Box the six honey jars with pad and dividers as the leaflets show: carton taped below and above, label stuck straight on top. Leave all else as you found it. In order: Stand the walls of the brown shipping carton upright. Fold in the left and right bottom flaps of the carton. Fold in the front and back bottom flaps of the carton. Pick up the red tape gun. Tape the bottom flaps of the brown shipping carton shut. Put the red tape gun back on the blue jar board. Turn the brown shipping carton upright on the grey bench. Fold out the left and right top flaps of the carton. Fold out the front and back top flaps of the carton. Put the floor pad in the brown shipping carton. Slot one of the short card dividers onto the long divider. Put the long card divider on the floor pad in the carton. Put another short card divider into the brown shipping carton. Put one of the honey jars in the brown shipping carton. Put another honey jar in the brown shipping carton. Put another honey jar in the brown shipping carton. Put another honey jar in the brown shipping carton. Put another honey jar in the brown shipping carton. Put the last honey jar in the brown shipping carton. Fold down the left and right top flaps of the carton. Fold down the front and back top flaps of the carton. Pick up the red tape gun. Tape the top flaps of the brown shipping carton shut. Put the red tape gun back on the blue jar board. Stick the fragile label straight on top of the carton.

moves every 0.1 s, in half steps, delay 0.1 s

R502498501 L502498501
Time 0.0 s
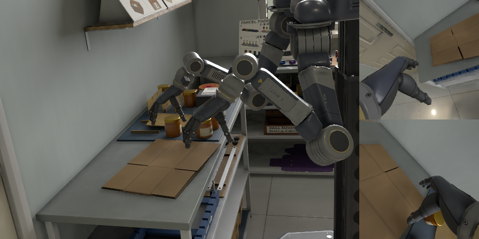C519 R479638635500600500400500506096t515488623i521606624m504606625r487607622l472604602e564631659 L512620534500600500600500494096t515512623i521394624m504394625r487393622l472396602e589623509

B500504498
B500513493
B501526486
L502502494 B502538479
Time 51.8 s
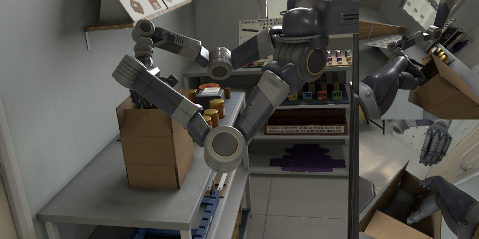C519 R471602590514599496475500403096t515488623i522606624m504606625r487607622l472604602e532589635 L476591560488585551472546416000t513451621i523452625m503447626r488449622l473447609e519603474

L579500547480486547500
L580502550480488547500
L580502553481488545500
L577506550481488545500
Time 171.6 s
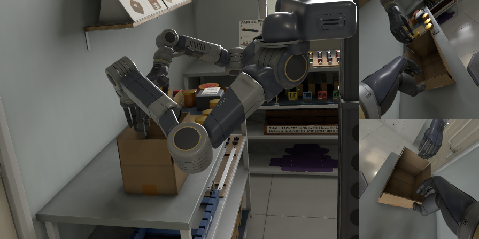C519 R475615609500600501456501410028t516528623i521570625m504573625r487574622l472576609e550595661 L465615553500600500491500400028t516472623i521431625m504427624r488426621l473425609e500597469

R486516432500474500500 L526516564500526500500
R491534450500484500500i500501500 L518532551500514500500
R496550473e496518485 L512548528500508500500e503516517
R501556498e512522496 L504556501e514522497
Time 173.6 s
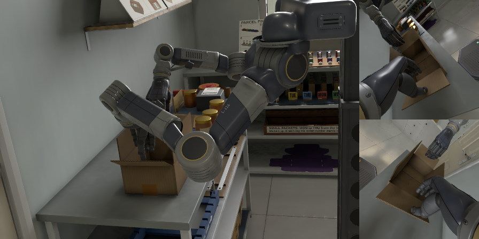C519 R477626616500600500473500404043t514515625i521573626m504573626r487573622l473575609e552599659 L466626546500600500473500404043t515485625i521428625m504427625r488427621l473425609e505603468

R478436429t501505500e448464481 L543436561t500495500e469474527
R472474410t501505500e446480466 L555474579t500495500e476492539
R475508420e459498465 L550504575e486506539
R482530444e476510471 L538524558e495514528
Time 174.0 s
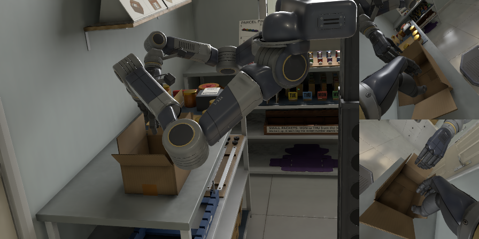C519 R471615599500600501474501404038t515520625i521573626m504573626r487573622l473575609e541592655 L476616560500600500473500404038t515480625i521428625m504427625r488427621l473425609e498597474

R493548471e495522482 L523544530t500499500
R493554493e503524488 L516554509
R456536511e479498478 L541536489
R419512522e450470463 L572510479
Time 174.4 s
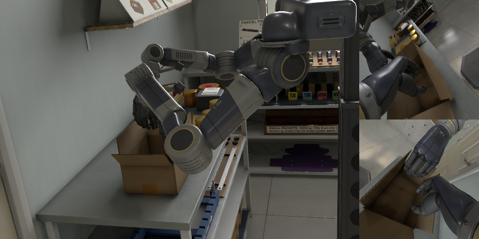C519 R468626595501600500474500404037t515520625i521573626m504573626r487573622l473575609e539595651 L482625566500600500473500404037t515479625i521428625m504427625r488427621l473425609e499602477

R426506520e450466463 L570504480
R447510514 L555510484
R458516515l495499501 L548518487
R467524513l495499501 L544526489
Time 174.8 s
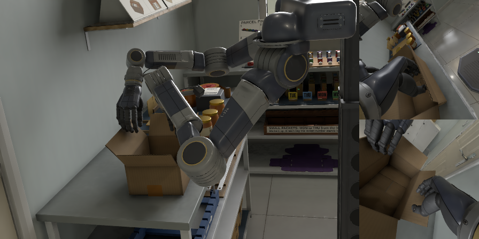C519 R453628598501600500474500403037t515520625i521573626m504573626r488573622l475576609e530589644 L494627562499600501474501403038t515479625i519426625m504427625r488427621l473425609e506608472

R470532511 L538534490i502502501
R473536511l499500500 L531540490i502502501
R477542509l501500500 L524546493i503503501
R484542506 L518546495
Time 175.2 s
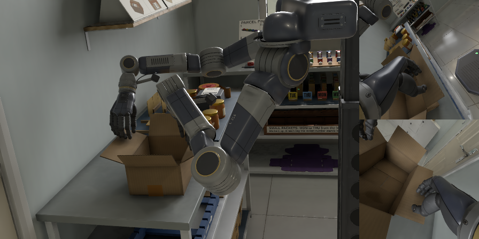C519 R446635600500600500474500403037t515520625i521573626m504573626r488573621l472575610e526588638 L502633560500600501474501404038t515479625i520426626m504427625r488427621l473425609e513613470

R495528504 L511530495
R505506503 L503510495
R523478501 L492484494
R545454502m500501500 L483460493i501502499e467470499
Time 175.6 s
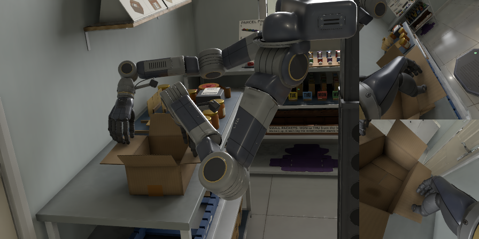C519 R445638601500600500473500404037t516521625i521573626m504572625r487573622l473575610e524589635 L503637560500600501473501404037t515479625i522428626m504427625r488427621l473425609e517616469

R558444501 L476450493i500502499
R562442499e533502547 L474448492
R564446498e533500544 L474448492
R569452499e535506538 L472450491i499499500
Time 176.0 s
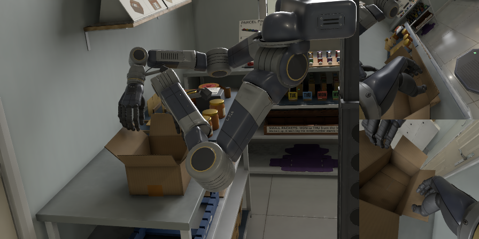C519 R457626601499600500473500404037t515521625i521573626m504573625r487573622l473575610e532590646 L498626558500600500473500404036t515479625i522430625m504427625r488427621l473425609e510610469

R570454500e535508534 L470452491i499498500
R566458499e531506529 L470456491i499498500
R542476499e518502517 L482474495
hold
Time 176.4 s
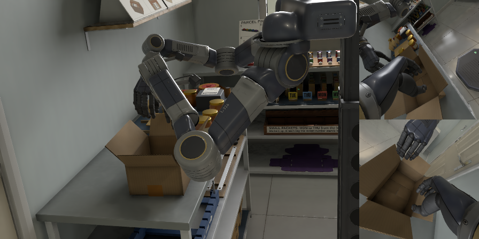C519 R471616600499600500473500404037t515521625i521573626m504573625r487573622l473575610e540592654 L491617556500600500473500404037t515479625i521428625m504427625r488427621l473425609e504603469

R503498499
L501500498
hold
hold
B500498500
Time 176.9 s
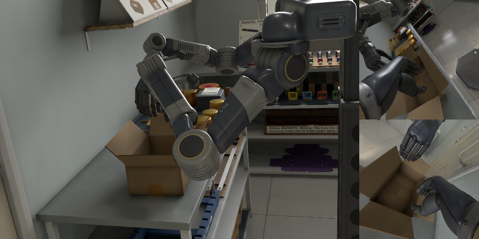C519 R471616600500600500473500404037t515521625i521573626m504573625r487573622l473575610e541592655 L490616556500600500473500404037t515479625i521428625m504427625r488427621l473425609e503602469

B499494501
B498487502
B498480503
B497473504
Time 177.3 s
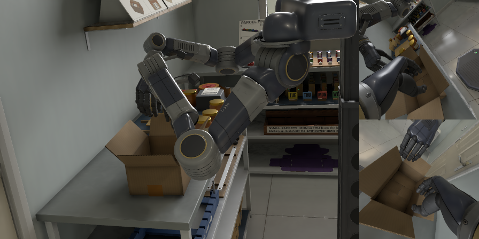C519 R472616602500600501474501404037t515521625i521573626m504573625r487573622l473575610e541592657 L491616558500600500473500404037t515479625i521428625m504427625r488427621l473425609e505602472

B496466505
B496460506
B495455507
B495451508
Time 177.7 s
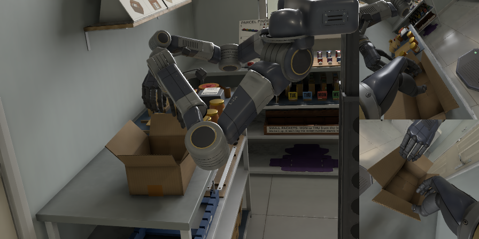C519 R477616614500600500475500403037t515521625i521573626m504573625r487573622l473575610e545592670 L497616570500600500475500403037t515479625i521428625m504427625r488427621l473425609e511602484

B494446509
B494441509
B493437510
B493435510
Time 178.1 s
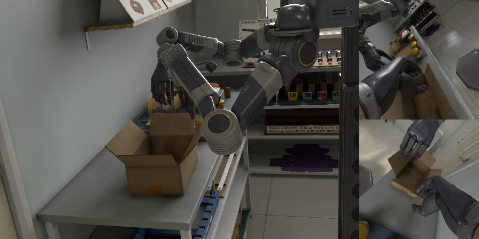C519 R484616633500600501478501403037t515521625i521573626m504573625r487573622l473575610e551592691 L505616590500600500477500403037t515479625i521428625m504427625r488427621l473425609e522602504

B493433511
B493431511
B492430511
B492430511
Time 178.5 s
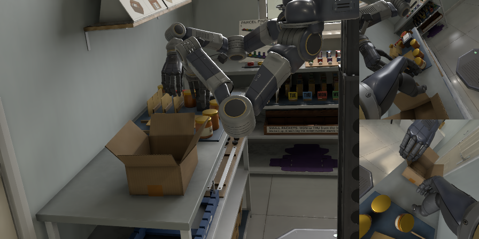C519 R492616658500600500481500402037t515521625i521573626m504573625r487573622l473575610e557592717 L515616615500600500480500402037t515479625i521428625m504427625r488427621l473425609e535602530

B493430511
B493431511
B493433510
B493436510
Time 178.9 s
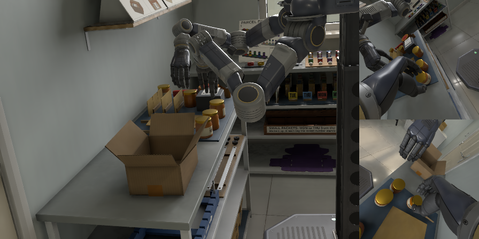C519 R500616684500600500484500401037t515521625i521573626m504573625r487573622l473575610e563592745 L524616642500600500484500401037t515479625i521428625m504427625r488427621l473425609e547602557

B494439509
B494443509
B494447508
B494452508
